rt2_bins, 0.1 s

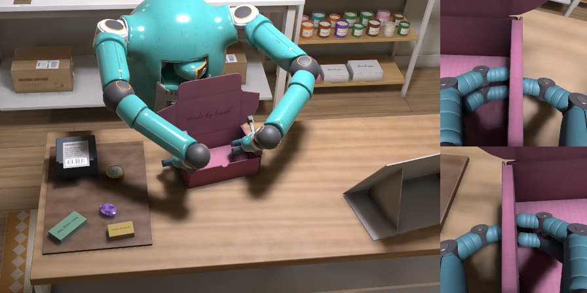R 463 -99 23, -71 -5 -70, -6 100 -1, 8, tips 0 -15 128, 12 10 132, -12 12 128. L 444 130 21, -68 -3 -73, -4 100 0, 8, tips 0 13 128, 12 -12 132, -12 -12 129. Base. Camera 1855 -446 1373, -70 24 -67, 29 96 5

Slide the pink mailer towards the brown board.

0 128 128 128 128 128 128 220 128 125 128 128 133 128 128 131 128 128 128 128 128 128 128 220 128 131 128 128 125 128 128 125 128 128 128 128
